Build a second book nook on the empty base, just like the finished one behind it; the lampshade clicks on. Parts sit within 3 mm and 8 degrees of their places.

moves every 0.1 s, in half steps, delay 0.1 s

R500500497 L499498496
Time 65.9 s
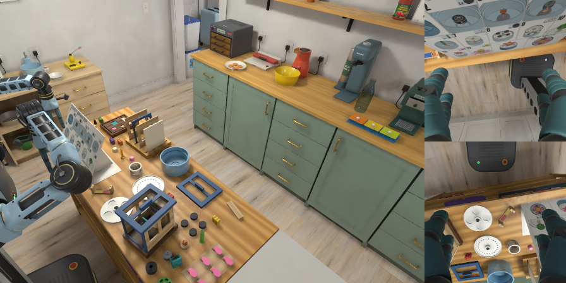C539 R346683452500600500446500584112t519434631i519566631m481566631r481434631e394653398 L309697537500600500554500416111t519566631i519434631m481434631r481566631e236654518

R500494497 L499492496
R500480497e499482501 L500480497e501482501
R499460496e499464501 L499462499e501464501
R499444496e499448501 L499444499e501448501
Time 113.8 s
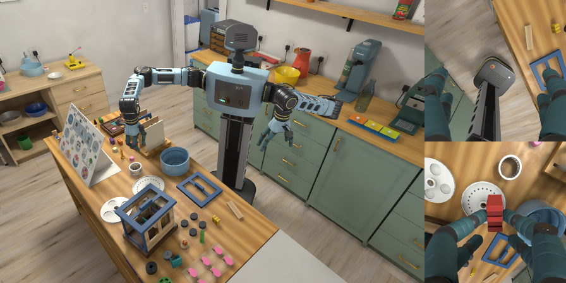C539 R413708507504600498534501594013t519485632i519514632m481525631r481475631e415656586 L570677473500600500403500477111t519566631i519434631m481434631r481566631e633650505

B485485429
B484485425
B484485425
B486486427
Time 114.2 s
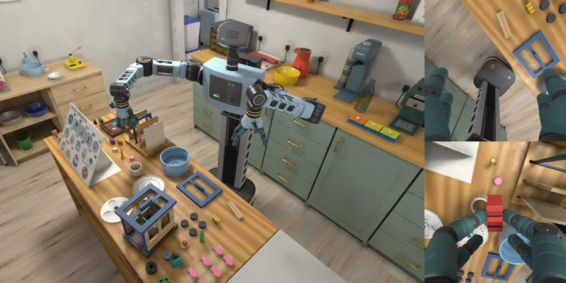C539 R393708549503600497554501584013t519485632i519514632m481525631r481475631e413656629 L537677479500600500400500500111t519566631i519434631m481434631r481566631e604650495

B487486433
B488488442
B491490454
B494494467
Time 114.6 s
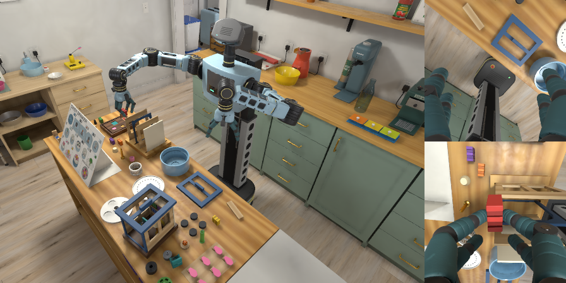C539 R384708585503600496569501572013t519485632i519514632m481525631r481475631e418656657 L513676490500600500402500519111t519566631i519434631m481434631r481566631e582650492

B497497482
hold
hold
hold
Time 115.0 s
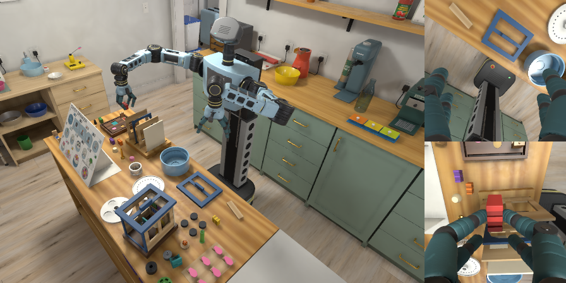C539 R383708594503600496572501569013t519485632i519514632m481525631r481475631e420656662 L507676493500600500403500523111t519566631i519434631m481434631r481566631e578650492

hold
hold
R494512519 L502518489500494500500t500494500i500506500m500506500r500494500
R488526535 L503542469501486502500t500488500i500512500m500512500r500488500
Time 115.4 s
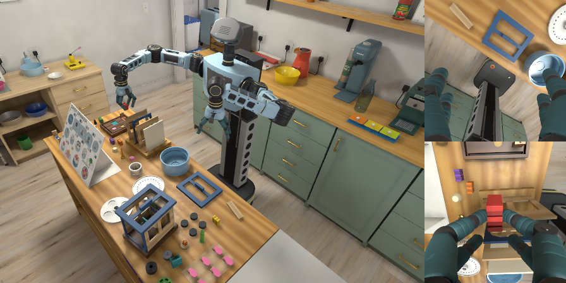C539 R383708593503600496572501569013t519485632i519514632m481525631r481475631e420656662 L507677492500600500403500523111t519566631i519434631m481434631r481566631e579650492

R474550561 L504576446504474502500t500488500i500512500m500512500r500488500
R465566580 L504600429505466504500t500489500i500511500m500511500r500489500
R458580597 L506618418505456504500t500489500i500511500m500511500r500489500
R455584607 L506628411505448504500t500489500i500511500m500511500r500489500
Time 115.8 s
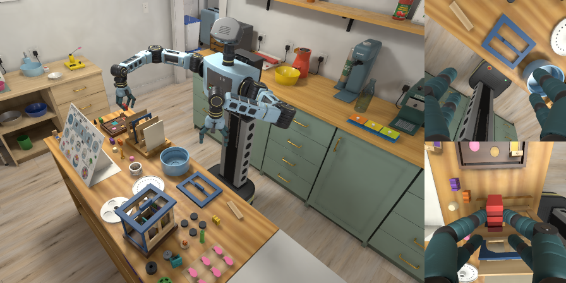C539 R378717603503600496572501569013t519485632i519514632m481525631r481475631e421660669 L507689483499600503400499509088t519551631i519447631m481447631r481553631e582656492

R454588609 L507632408505442504500t500489500i500511500m500511500r500489500
R454588609501498502500 L507632408505438504500t500489500i500511500m500511500r500489500
R455586607 L507634408507438503500t500489500i500511500m500511500r500489500
R458580597 L506634406507438503500t500488500i500511500m500511500r500489500e475528493
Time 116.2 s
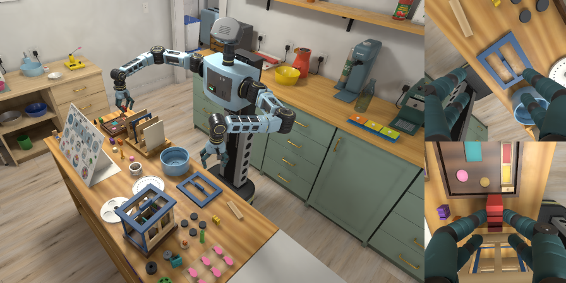C539 R371730618503600496572501569013t519485632i519514632m481525631r481475631e423664675 L508708470496600506402498481065t519539631i519458631m481458631r481542631e582660492

R465564580 L507634408507442503500t500489500i500512500m500512500r500488500
R475546559 L510632408506446501500t500494500i500510500m500510500r500490500
R486526536 L509630411504454502500t500496500i500506500m500506500r500494500
L510624416504460502500t500496499i500504499m500504499r500496499
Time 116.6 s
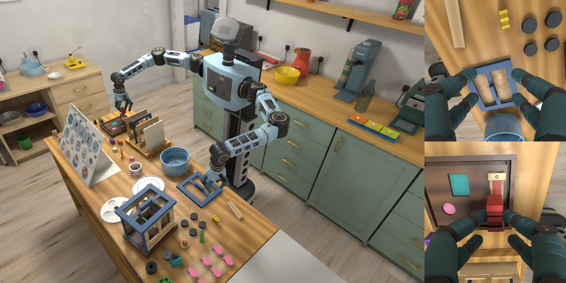C539 R365742633503600496572501570013t519485632i519514632m481525631r481475631e425666677 L508730455493599509414499449039t519527631i519471632m481471632r481529632e577665490

L508604431501470502500t500499500
L509578450500478500500
L505546472t500501500
hold
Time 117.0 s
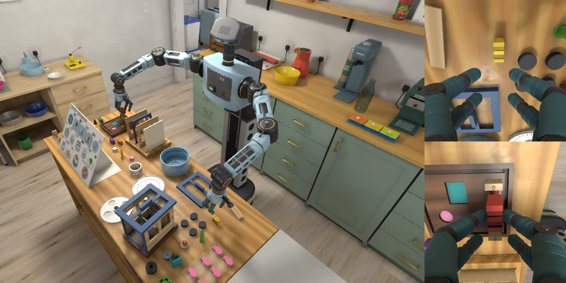C539 R364743635502600497572501570013t519485632i519514632m481525631r481475631e425667677 L510748443491599511425501434033t519525631i519475631m481475631r481525631e566673490

L501506497
hold
hold
hold
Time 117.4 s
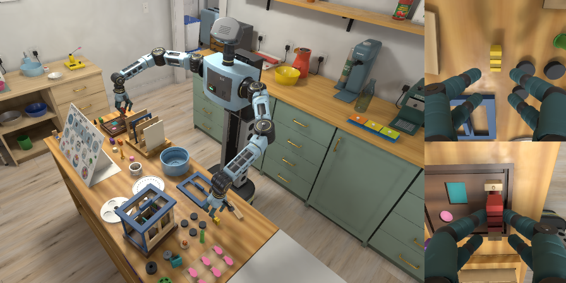C539 R364743635502600497572501570013t519485632i519514632m481525631r481475631e425667677 L510751441491599510427500432033t519525631i519475631m481475631r481525631e564674490

hold
hold
R502498499 L504498502
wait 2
L501498502
hold
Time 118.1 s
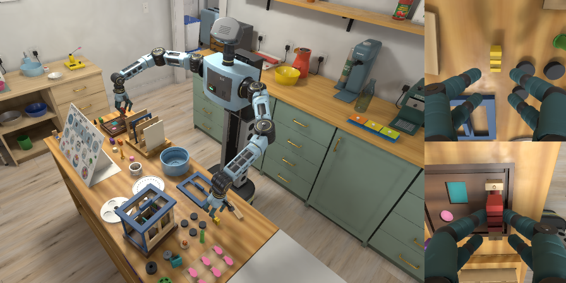C539 R364743634502600497572501570013t519485632i519514632m481525631r481475631e425667677 L510751441491599510427500432033t519525631i519475631m481475631r481525631e565674490

hold
R501512502499498498500
R501524502
R501540502
R501548502
R501546502
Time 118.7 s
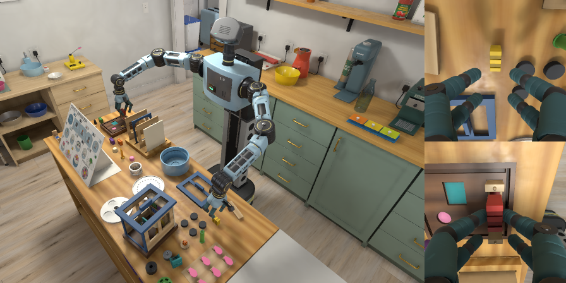C539 R364746634503600496571501570013t519485632i519514632m481525631r481475631e424668676 L510751441491599510427500432033t519525631i519475631m481475631r481525631e565674490

R503538501
R503526501
R503516501
R503508501
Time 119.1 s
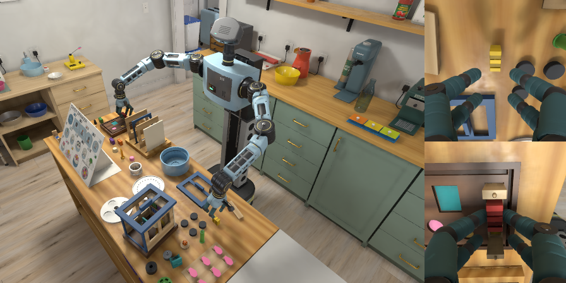C539 R364754635503600496571500570013t519485632i519514632m481525631r481475631e423670674 L510751441491599510427500432033t519525631i519475631m481475631r481525631e565674490

R503504501
R503502501
R502502499
R503500498
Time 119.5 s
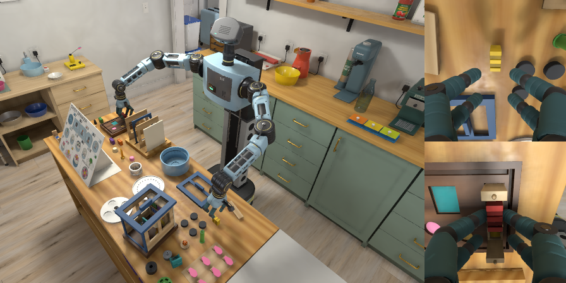C539 R364755634503600496571501570013t519485632i519514632m481525631r481475631e423671673 L510751441491599510427500432033t519525631i519475631m481475631r481525631e565674490

R503500498
R504500499499500498500
R502500503495500496500
R501500504493500493500
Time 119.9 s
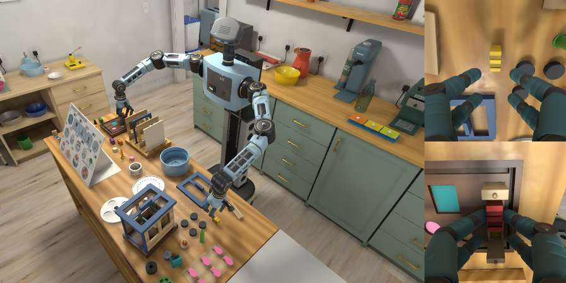C539 R364755634503600496571501570013t519485632i519514632m481525631r481475631e423671673 L510751441491599510427500432033t519525631i519475631m481475631r481525631e565674490

R498498504490500492500
R499498503490500492500
R499500503492500491500
R501502504
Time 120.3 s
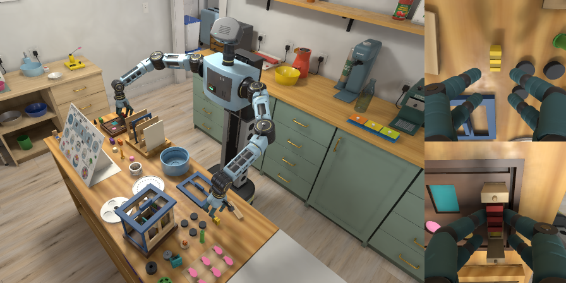C539 R364755634507599491571501570013t519485632i519514632m481525631r481475631e423671672 L510751441491599510427500432033t519525631i519475631m481475631r481525631e565674490

hold
R501500502
R501500502
hold
hold
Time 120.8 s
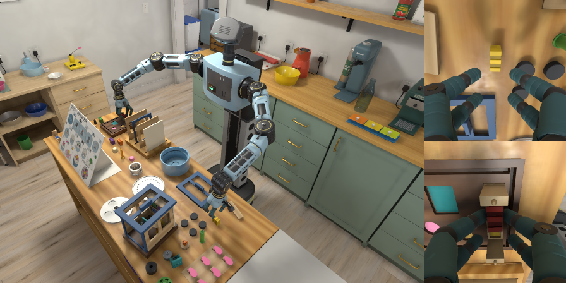C539 R363756635510599489571501570013t519485632i519514632m481525631r481475631e423672671 L510751441491599510427500432033t519525631i519475631m481475631r481525631e565674490

Rt500501499i500498499
Rt500500499i500499500
Rt500499500i500501500m500501500r500499500
Rt500497500i500503500m500504500r500496500
R501498502t500495500i500505499m500506500r500494500
R503496501t500489499i500512498m500506500r500494500
R503488501t500492499i500509499m500501500r500499500
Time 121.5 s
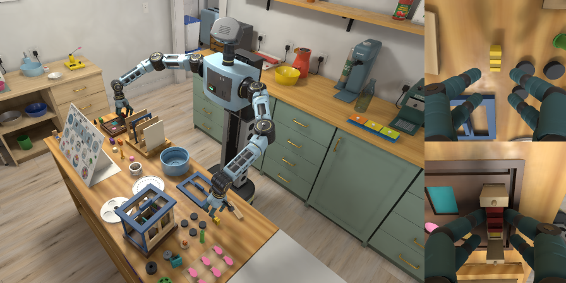C539 R363756635510599489571501570022t519481632i519519632m481529631r481471631e422672671 L510751441491599510427500432033t519525631i519475631m481475631r481525631e565674490

R503476501i500505499m500496500r500504500
R501460502t500499500m500495500r500505500
R503448501t500501500
R503458501
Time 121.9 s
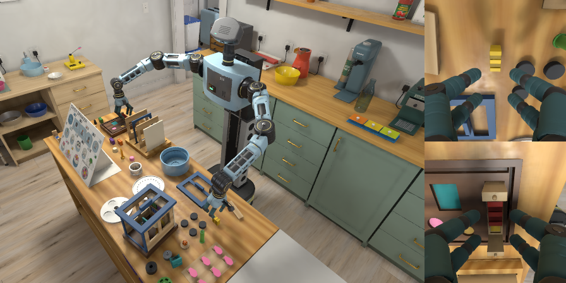C539 R363752635510599489571501570035t519474631i519525631m481527631r481473631e423671672 L510751441491599510427500432033t519525631i519475631m481475631r481525631e565674490

R503474501
hold
hold
hold
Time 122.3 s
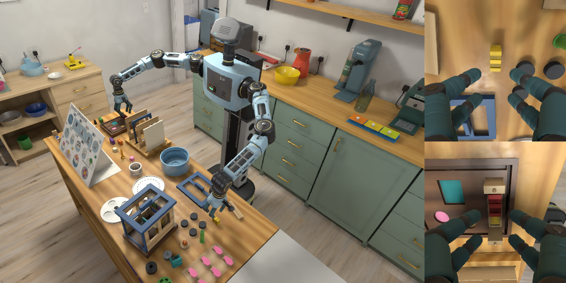C539 R363748635510599489571501570034t519475631i519525631m481525631r481475631e423669674 L510751441491599510427500432033t519525631i519475631m481475631r481525631e565674490

L501512504501500502500
L499526506501502502500
L497542507
L497548507500504500500
L498548504
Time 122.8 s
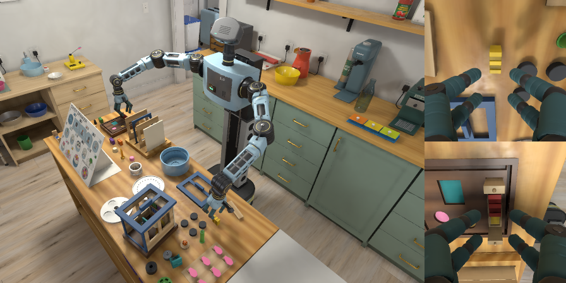C539 R363747635510599489571501570034t519475631i519525631m481525631r481475631e423669674 L509755442490599510426500433033t519525631i519475631m481475631r481525631e563676490

L499544503
L501534502
L504524502
L503512501
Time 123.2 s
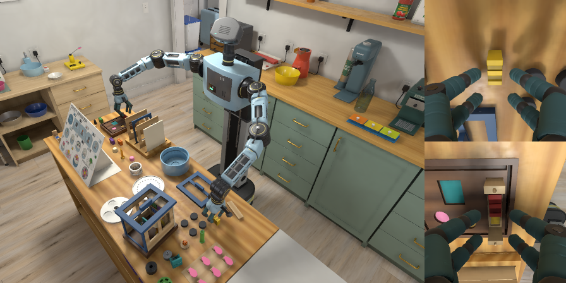C539 R363748635510599489571501570034t519475631i519525631m481525631r481475631e423669674 L509762442491599511425500434033t519525631i519475631m481475631r481525631e560680491

hold
hold
L501500502
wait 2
Lt500489500i500507501
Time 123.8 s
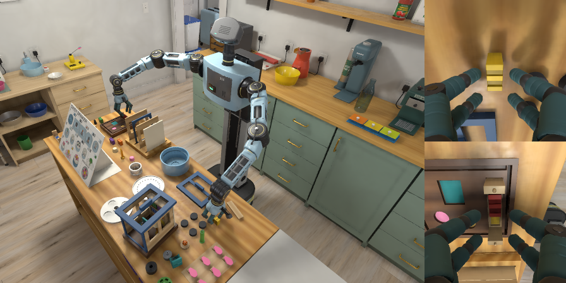C539 R363748635510599489571501570034t519475631i519525631m481525631r481475631e423669674 L509764442491599510425500434033t519525631i519475631m481475631r481525631e559681492

hold
Li500507501
Li500507500
hold
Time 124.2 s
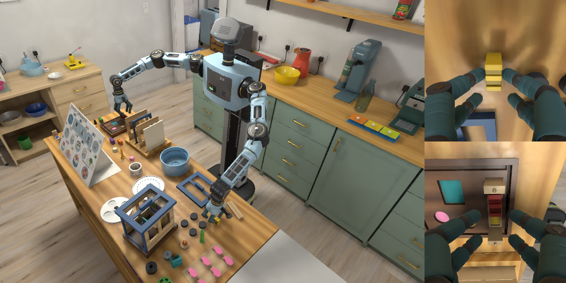C539 R363748635510599489571501570034t519475631i519525631m481525631r481475631e423669674 L509764442491599510425500434017t519515631i519482632m481475631r481525631e559681492

Lt500499500i500506499
Lt500498500i500508498
Lt500497499i500510497
Lt500495499i500511496
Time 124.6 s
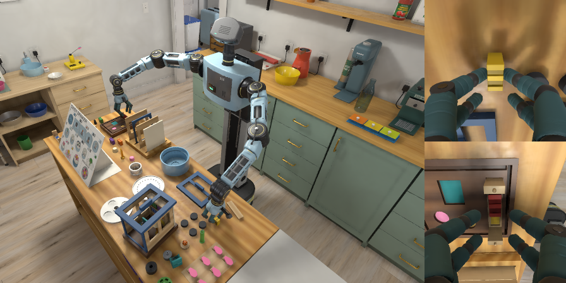C539 R363748635510599489571501570034t519475631i519525631m481525631r481475631e423669674 L509764442491599510425500434014t519515632i519485632m481475631r481525631e559681492

Lt500494498i500512495
Lt500492497
hold
hold
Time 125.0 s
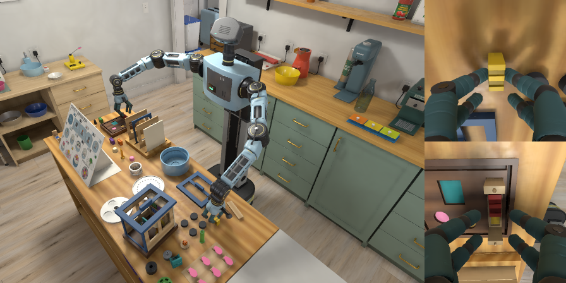C539 R363748635510599489571501570034t519475631i519525631m481525631r481475631e423669674 L509764442491599510425500434013t519515632i519486631m481475631r481525631e559681492

R500472500t500488500i500512500m500512500r500488500 L503474508
R500442500t500487500i500513500m500513500r500487500e499478506 L503448515
R500398500m500511500r500489500 L502412528500504500500
R500366500 L502386542500508500500
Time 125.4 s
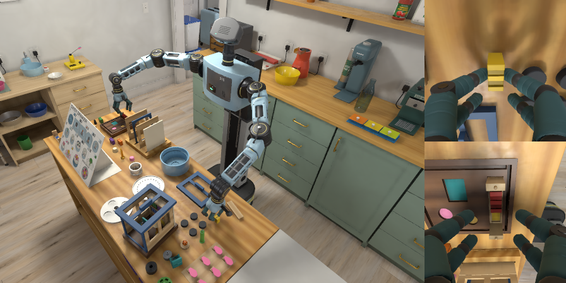C539 R363742635510599489571501570054t519465631i519535631m481535631r481465631e424668675 L509759443491599510425500434013t519515631i519486631m481475631r481525631e561679491

R503346501 L503374564500518500500
R504344502 L502372584500530500500
R506368501 L500382602500542500500
R504400502 L501388614500552500500e553460507
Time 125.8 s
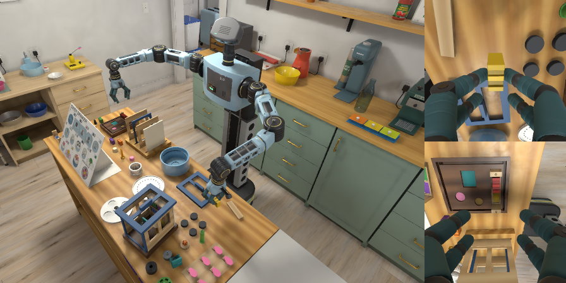C539 R363718635509599489571501570059t519462631i519538631m481538631r481463631e425662678 L509739453492599510418499442013t519515631i519486631m481475631r481525631e574670490

R503440501 L502396620502560499500e543466507
R503470501 L503398624502566499500e533470509
L504402626503568498500e525476507
L504402626503568498500
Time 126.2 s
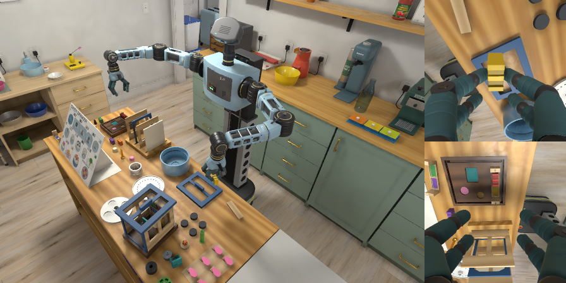C539 R363708635510599489571501570060t519462631i519538631m481538631r481462631e425660678 L509722473496599511404499472013t519515631i519486631m481475631r481525631e583664492

L505406623504564499500
L505412616504556499500
L504426597504544499500
L504444573504532499500
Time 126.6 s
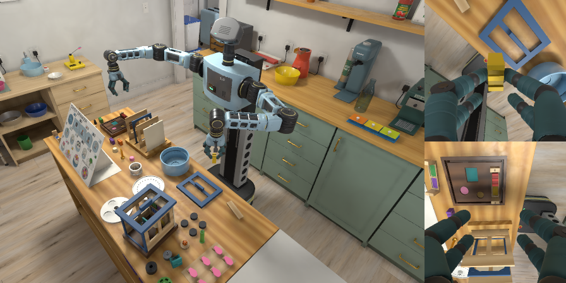C539 R363708635510599489571501570060t519462631i519538631m481538631r481462631e425660678 L509707493500599512400499507013t519515631i519486631m481475631r481525631e586660493

L503466544
L503484522
hold
hold
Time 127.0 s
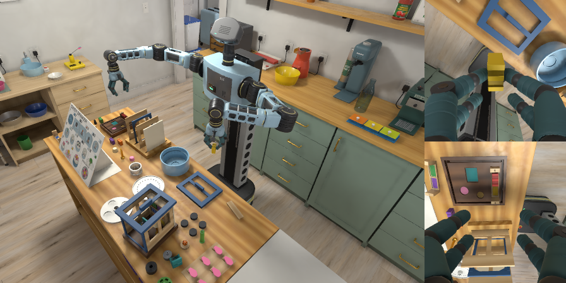C539 R363708635510599489571501570060t519462631i519538631m481538631r481462631e425660678 L510701500502599514401499517013t519515631i519486631m481475631r481525631e585659492

hold
B500501501
B501506507
B502515519
B502526534
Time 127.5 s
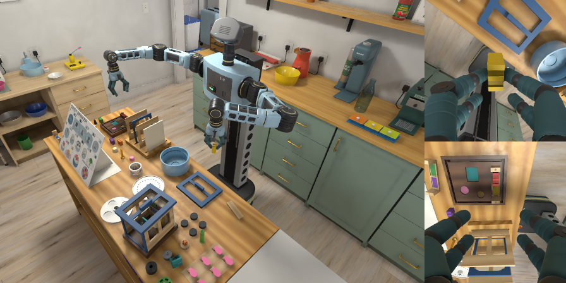C539 R363708632510599489570501571060t519462631i519538631m481538631r481462631e425660673 L511701499502599514401500516013t519515631i519486631m481475631r481525631e589659491

B502536547
B503545558
B504552566
B503556573
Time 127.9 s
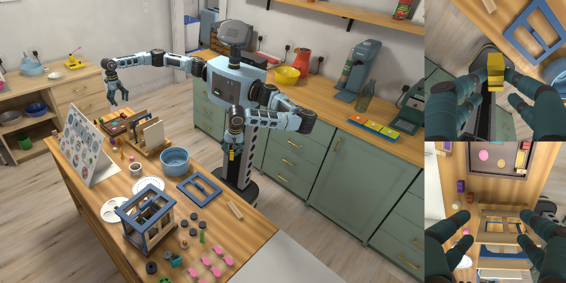C539 R371708600511599490561501579060t519462631i519538631m481538631r481462631e427660651 L534701486500599514400500504013t519515631i519486631m481475631r481525631e610659488

B503559576
B503559577
B503557574
B502553569
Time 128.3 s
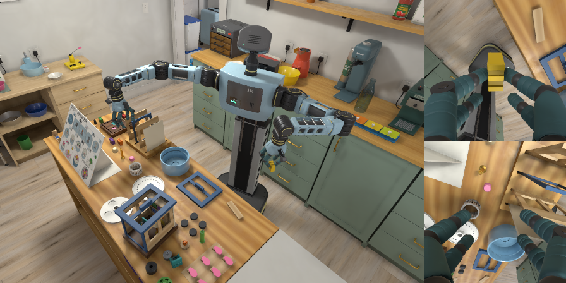C539 R394708545513599493542500591060t519462631i519538631m481538631r481462631e437660607 L578701469497599514402499482013t519515631i519486631m481475631r481525631e651659488

B502548561
B503540552
B503530540
B502519526
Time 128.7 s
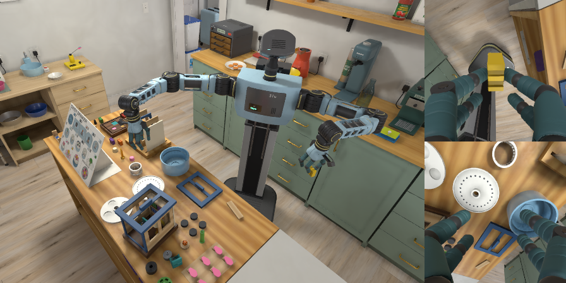C539 R423708505514599496525500597060t519462631i519538631m481538631r481462631e453660573 L618702463494599513406499465013t519515631i519486631m481475631r481525631e685659495

B501509512
B505504508
B514506518
B525513533
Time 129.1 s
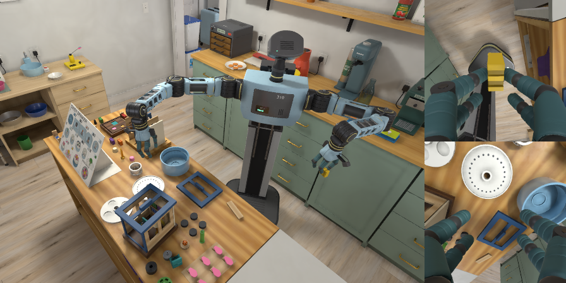C539 R432708494514599496520501598060t519462631i519538631m481538631r481462631e459660564 L628701463493599513409499460013t519515631i519486631m481475631r481525631e694659498

B536520548
B544525559
B550528567
B552530571
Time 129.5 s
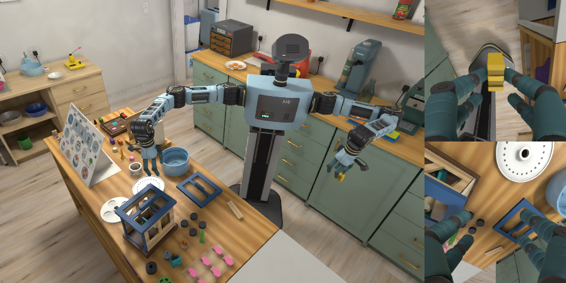C539 R447708459515599498507501600060t519462631i519538631m481538631r481462631e465660532 L645701454492599512414499448013t519515631i519486631m481475631r481525631e707659497

B553531573
B552531571
B548528566
B542524558
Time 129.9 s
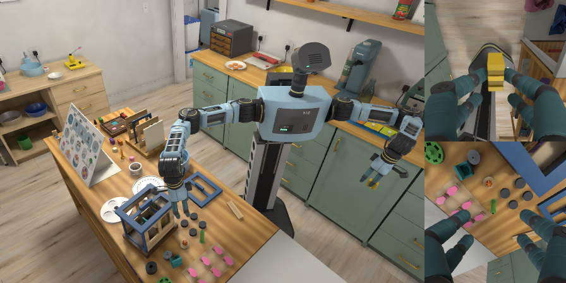C539 R481708408515599502486500599060t519462631i519538631m481538631r481462631e484660483 L676701444490599510427499432013t519515631i519486631m481475631r481525631e728659499

B534519547
B524513533
B513507518
hold
